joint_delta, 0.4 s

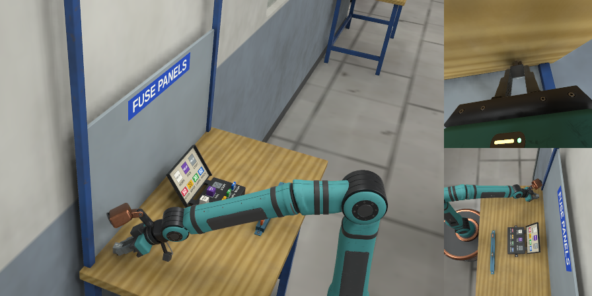R joints 9 0 116 -13 14 15, 780 -130 889, 74 -18 -64, 23 97 0, 25. Camera 617 1121 2108, -8 -83 -55, -100 4 9

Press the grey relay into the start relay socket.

R502487498517514482475
